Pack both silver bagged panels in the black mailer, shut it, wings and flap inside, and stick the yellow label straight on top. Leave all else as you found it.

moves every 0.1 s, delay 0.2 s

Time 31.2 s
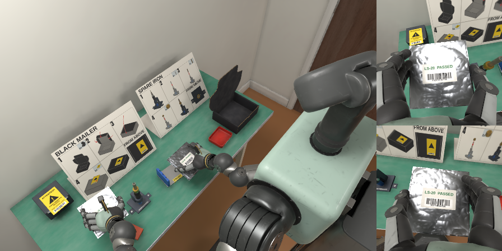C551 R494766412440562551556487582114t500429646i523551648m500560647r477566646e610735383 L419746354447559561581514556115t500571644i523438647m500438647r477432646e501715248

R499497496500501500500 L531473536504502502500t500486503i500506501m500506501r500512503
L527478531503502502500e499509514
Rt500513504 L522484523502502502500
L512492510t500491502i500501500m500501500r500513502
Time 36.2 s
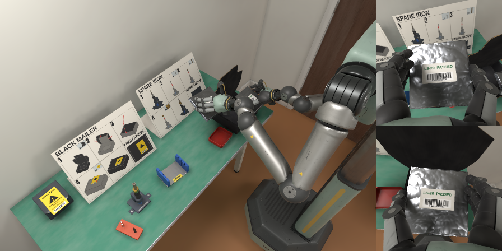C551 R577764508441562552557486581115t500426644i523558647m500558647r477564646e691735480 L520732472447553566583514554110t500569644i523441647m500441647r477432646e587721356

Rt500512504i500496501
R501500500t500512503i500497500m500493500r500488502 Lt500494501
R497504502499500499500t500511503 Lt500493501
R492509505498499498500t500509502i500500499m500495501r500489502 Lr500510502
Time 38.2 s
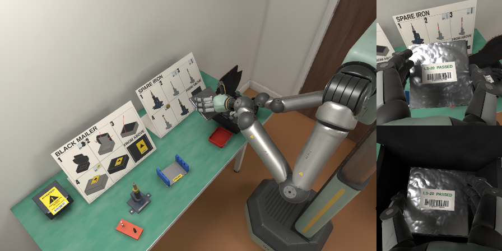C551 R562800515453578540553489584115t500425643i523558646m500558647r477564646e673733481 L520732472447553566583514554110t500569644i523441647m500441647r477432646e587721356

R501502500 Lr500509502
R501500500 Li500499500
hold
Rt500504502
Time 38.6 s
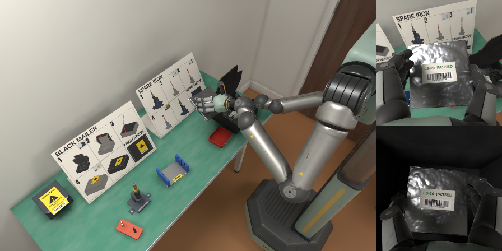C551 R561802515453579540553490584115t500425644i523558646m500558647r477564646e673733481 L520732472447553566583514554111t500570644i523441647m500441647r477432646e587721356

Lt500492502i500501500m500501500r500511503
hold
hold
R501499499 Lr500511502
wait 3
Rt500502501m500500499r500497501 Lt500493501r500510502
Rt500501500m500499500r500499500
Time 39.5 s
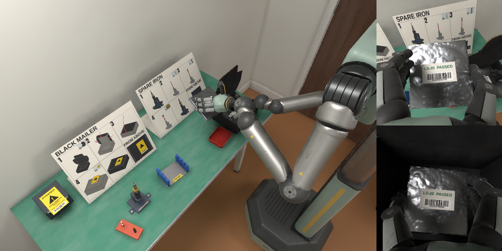C551 R561802515453579540553490584116t500424644i523558646m500558646r477565645e673733481 L520732472447553566583514554110t500569644i523441647m500441647r477432646e587721356

Rt500499500i500501500m500501500r500501500 Lt500494501
Li500499500m500499500r500509502
Rt500499500i500502500m500502500r500501500 Lt500495502
Rt500499500i500502500m500502500r500501500 Lm500498500r500508502
Rt500496499i500505500m500505500r500504500 Li500499500
Rt500495499i500511500m500508501r500506501 Lt500494502m500500499
Rt500495498i500515499m500511500r500509500 Lt500492502i500501500m500501500r500511502
Rt500498499r500506500 Lt500490502i500502500m500502500
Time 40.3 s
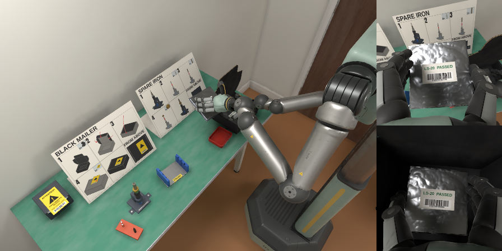C551 R561802515453579540553490584126t500420643i523564647m500564647r477570645e672733481 L520732472447553566583514554112t500570644i523440647m500440647r477432646e587721356

Rt500501500m500508499
Rt500503501 Lt500492502i500501500r500510502
Lt500494501
Rt500503502 Lt500495501i500499500m500499500
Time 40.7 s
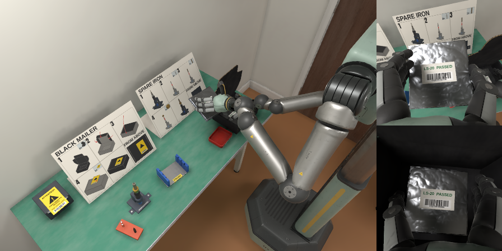C551 R561802515453579540553490584126t500421643i523575645m500576646r477576645e672733481 L520732472447553566583514554110t500569644i523442647m500441647r477432645e587721356

Lr500509502
R502500501 Lt500496501i500498500m500498500
Lr500508502
hold
Rt500501500
Lt500494502r500509502
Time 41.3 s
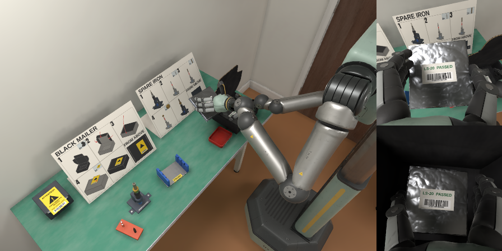C551 R561802515453579540553490584126t500423644i523575645m500576646r477576645e673733481 L520732472447553566583514554112t500569644i523440648m500440647r477432645e587721356

R502497500 Lm500501500
R502492500e503501504 Lt500493502i500501500r500511503
R503485499502500501500 Lt500492502
R505478499503500503500 Lm500501500r500512503
R508471496503500504500 L505500502i500501500r500510502
R512465494504500505500 L510504505500499500500
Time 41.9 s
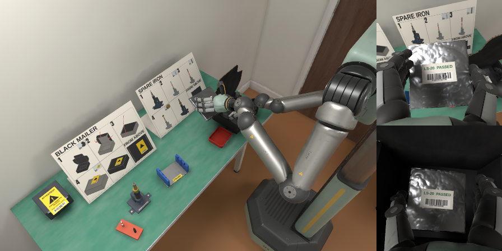C551 R562798515452577541553489584126t500423644i523575645m500576646r477576645e675734482 L520732472447553566583514554111t500569644i523441647m500441647r477432646e587721356

R517463499504498507500e528504507 L519509510499498500500
R523464509502495509500e542504515 L531516518499497499500t500493502
R528467521500492511500e554501520 L540522524499496499500t500494501
R531471532499489512500e562496526 L543524525498496499500i500499500r500510502e551522532
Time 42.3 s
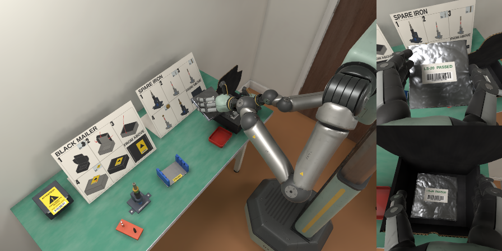C551 R569780515442569542551491585126t500423644i523575645m500576646r477576645e689735484 L527736477446554565582514556110t500569644i523441647m500441647r477432645e595725360

R534472539498487513500e565489534 L545527525498496499500t500495501m500499500r500509502e556520540
R536472541497486514500e562482540 L546527526498495499500
R535472540496485514500e554476545 L545527526498495499500r500508502
R535473539496485513500e547470549 L544527525498495498500i500499500m500499500
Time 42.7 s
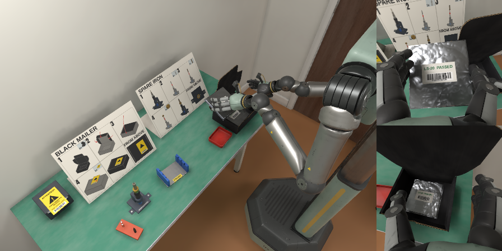C551 R581769528426560531538500592126t500423644i523575645m500576646r477576645e716731498 L544746487444557561579514560111t500569644i523441647m500441647r477432645e615733374

R535473539496485513500e541466548 L543527525498495498500
R535473539496485513500e535465542 L543526525498495499500
R532475536496486512500e526468535 L541524522498495499500t500494502r500509502
R525480528497489509500 L532518517499496499500i500501500m500501500
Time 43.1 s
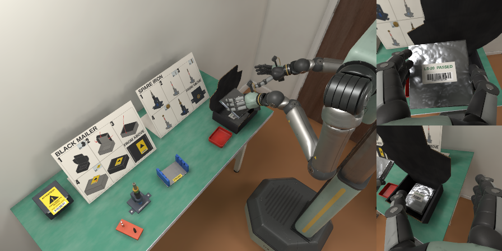C551 R597756547410543507513511598126t500423644i523575645m500576646r477576645e734717518 L565760500441560554574514566112t500569644i523440648m500440647r477432645e629734389

R517486520498493506500 L521512511t500493502r500511503
R507492508499497503500 L509506504500499499500t500492502
R501497500500499501500 Li500501500m500501500
L500499498r500510502
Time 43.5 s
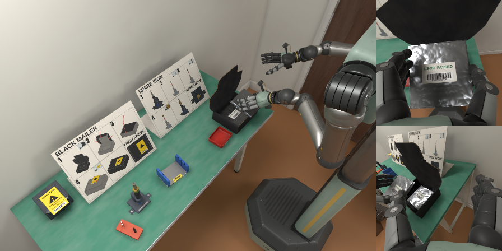C551 R605749556406534495501516599126t500423644i523575645m500576646r477576645e739710525 L576766506439561551571514569111t500569644i523441647m500441647r477432646e636733396

hold
hold
L500499499
L499499497t500494502r500510502
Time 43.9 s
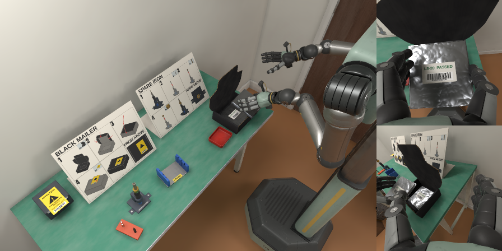C551 R605749555406534495500516599126t500423644i523575645m500576646r477576645e739710525 L575766506439561551571514569111t500569644i523441647m500441647r477432646e636733396

R499499498 Li500499500m500499500r500509502
hold
Lt500495501
Lt500494501
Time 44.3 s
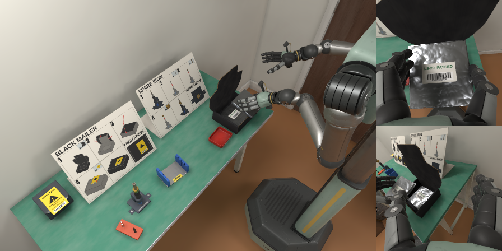C551 R605749556406534495500516599126t500423644i523575645m500576646r477576645e739710525 L575766505439561551571514569111t500570644i523441647m500441647r477432646e636733396

L500499499t500493502i500501500m500501500r500510502
L496503502499500499500
L492508506498500498500t500493502
L488513511497500496500
L484517515496500495500e475504519
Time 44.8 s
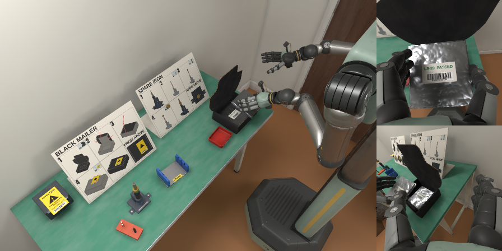C551 R605749556406534495500516599126t500423644i523575645m500576646r477576645e739710525 L574767506440562550572514568111t500570644i523441647m500441647r477432646e635733398

L482520516496501494500t500494501i500499500m500499500r500509502e470504520
L482521515496501494500e479501521
R500499498 L487522511496500495500e484499517
L492523506496500495500e481500511
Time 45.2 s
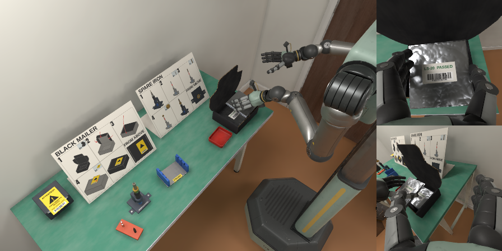C551 R605749556406534495501516599126t500423644i523575645m500576646r477576645e739710525 L566777514446571546573512567111t500569644i523441647m500441647r477432645e625734407

L496524502497500496500e486500507
L497524501497500496500t500495502e493499507
L498521500498500497500
L499518500498500498500r500508502
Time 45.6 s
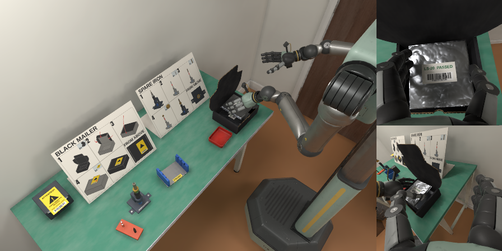C551 R605749556406534495500516599126t500423644i523575645m500576646r477576645e739710525 L564787517450576542574512567111t500569644i523440647m500440647r477432645e619734411

L500515499499500498500t500494502r500510502
L500512499t500492502i500501500m500501500
L500510499500501499500t500491502r500511503
L500506499
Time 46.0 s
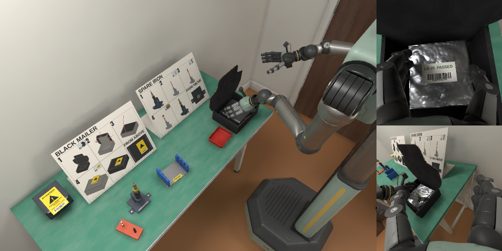C551 R605750556406534495500516599126t500423644i523575645m500576646r477576645e739710525 L563795517452578540574511567112t500570644i523440647m500440647r477432645e619734413

L499503499t500492502r500510502
Lt500493502
Lt500494501
Lt500495501r500510502
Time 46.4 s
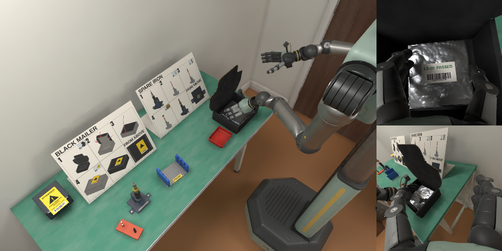C551 R605749556406534495500516599126t500423644i523575645m500576646r477576645e739710525 L563798517453579540574511566110t500569644i523441647m500441647r477432645e619734413

Ri500496502m500498501r500501500 Li500499500r500509502
R494497492t500504501i500493501m500494501r500497501 Lt500498501i500499500r500504501
R487493483t500508501i500490501m500491501r500494501 Lt500500501i500499500r500499500
R478490474501501500500t500510501i500489500m500489500r500490501 Lm500499500
R472487467t500511500i500489500m500490500r500489501 L500501498t500501500i500499500r500499500
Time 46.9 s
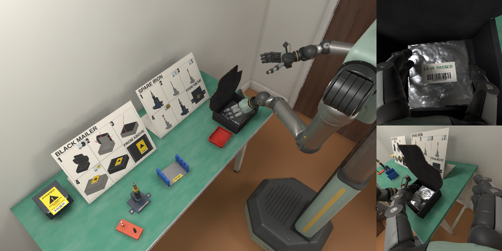C551 R601748551406534495501516599122t500428645i523567647m500568647r477572646e738711524 L563798517453579540574511566112t500570644i523440647m500441647r477430645e619734413

R473487468500501501500t500510500i500489500m500490500r500489500 Lm500498500r500499500
R478490474t500508500i500489500m500490500r500489500 Lt500502500i500497500m500497500r500498500
R487494483t500506500i500489500m500489500r500489500 Lt500505500i500493500m500493500r500495500
R496497494t500506500i500489500m500489500r500489500 Lt500507500i500489500m500485500r500495501
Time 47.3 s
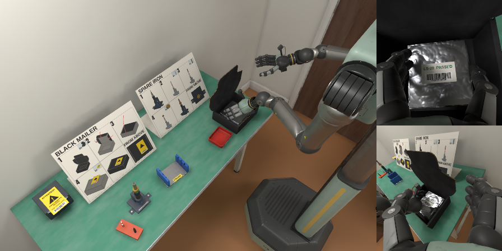C551 R590743539406533496502515599099t500439646i523553647m500556647r477558647e731718520 L563798517453579540574511566116t500572644i523438648m500439647r477428645e619734413

R500499498t500507500i500489500m500489500r500489500 L501497499t500505500i500488499m500483498r500495500
Rt500508500i500488500m500489500r500489500 L501491499m500491498r500499501
Rt500509499i500488500m500489500r500488500 L502485498501500502500i500496499m500499499r500501501
Rt500510499i500488500m500489500r500488500 L503479496502500503500m500502500
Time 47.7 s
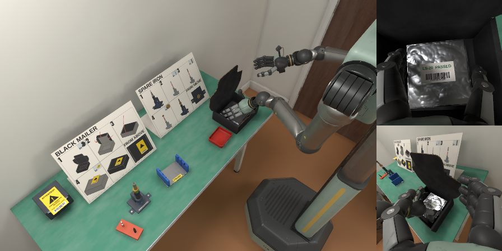C551 R590743538406533496502515599079t500446646i523540647m500543647r477545647e730719519 L563796517453578540574511566126t500577644i523425647m500423646r477423645e620734413

Rt500510500i500490500m500488500r500488500 L506472493504500504500e502503486
Rt500510500i500495500m500494500r500488500 L508467489506501505500r500501500e502503478
Rt500510500i500496500m500495500r500495500 L503464483509504505500e501503465
Rt500510500m500496500r500495500 L494461479512508503500e496502452
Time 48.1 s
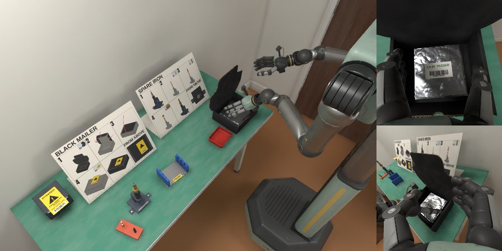C551 R590743538406533496502515599059t500455645i523530647m500532647r477533647e730719519 L565785514449573545574511566126t500578644i523425646m500425646r477424646e621735406

Rt500511500 L484460474514511501500e484500439
Rt500502499i500498499m500498499 L476460471515514500500e461493431
Rt500509498i500494499m500494499r500494499 L473461471516516499500e450486432
Rt500502500i500499500m500499500r500499500 L474462472516517499500e453480442
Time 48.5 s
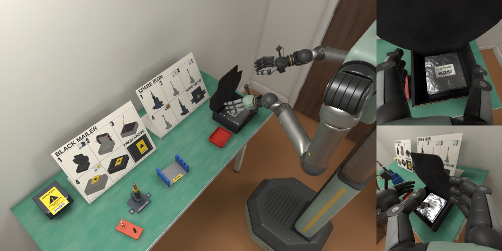C551 R590743538406533496502515599046t500465645i523528646m500528647r477528647e730719519 L558765503458559569585500553126t500578644i523425646m500425646r477425646e612734381

Rt500505500i500501500 L475463472515517498500e455475451
Rt500506499i500499499m500498499r500498499 L475462471515518498500e454470457
Rt500502500i500502500m500501500r500502500 L477465474514516497500e461471465
L481472479512513497500
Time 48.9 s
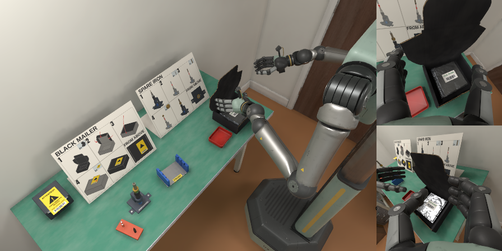C551 R590743538406533496502515599038t500471644i523526646m500526646r477526646e730718519 L548749491479542588595489529126t500578644i523425646m500424646r477425646e593724358

Rt500499501 L487481486508509499500
Rr500501500 L494490493
L499497498
hold
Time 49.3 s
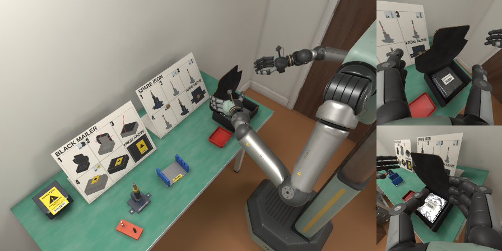C551 R589743538406533496502515599039t500470645i523528646m500527647r477528647e730718519 L543742487489534593597485517126t500578644i523425646m500424646r477425646e585716351

hold
Lt500502498i500500499m500502500r500503500
Lt500501499i500510504m500508503r500513505
Lt500485506i500515505m500509503r500515505
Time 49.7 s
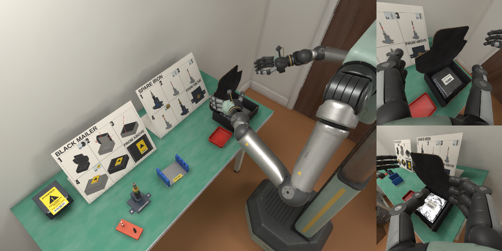C551 R590743538406533496502515599039t500470645i523528646m500527647r477528646e730718519 L543742487489534593597485517126t500578644i523425646m500426646r477427646e585716351

Lt500482507i500515504m500509502r500515504
Li500515504r500515503
Lt500490503i500515502m500505500r500515502
Lt500493501i500515502m500505500r500514501
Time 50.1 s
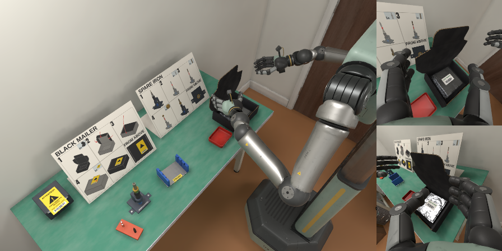C551 R590743538406533496502515599039t500470645i523528646m500527647r477528646e730718519 L543742487489534593597485517110t500563650i523443652m500436649r477445651e585716351

Lt500494501i500515501m500506500r500510500
Lt500494501i500515501m500506501r500508500
Lt500493500i500515500m500506500r500507499
Li500515499m500505500r500506499
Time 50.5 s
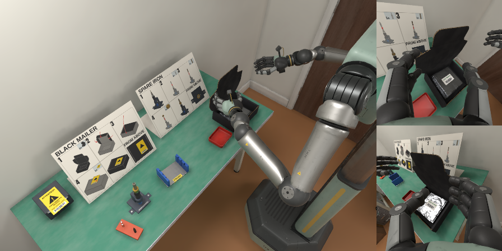C551 R590743538406533496502515599039t500470645i523528646m500527647r477528646e730718519 L543742487489534593597485517098t500558651i523458653m500442649r477456652e585716351

Lt500493500i500515499m500504500r500505499
Rt500502500i500492501m500510500 Lt500492500i500515498m500504500r500505499
Ri500494502m500512501 Lt500490499i500515497m500504499r500505498
Ri500494502m500512500 Lt500490499i500513497r500504498
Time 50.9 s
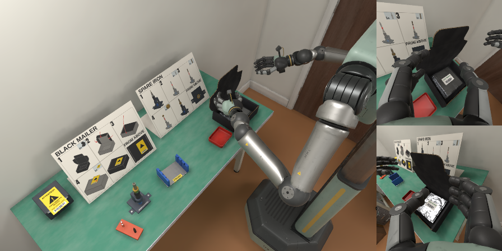C551 R590743538406533496502515599043t500471645i523525647m500531647r477528646e730718519 L543742487489534593597485517084t500549651i523478652m500448649r477464650e585716351

Ri500493501m500510500 Lt500491498i500510497m500503499r500504498
Ri500492500 Lt500491498i500507497m500504499r500504498
Ri500491499 Lt500491497m500504499r500505498
Ri500490498 Lt500491497m500504499
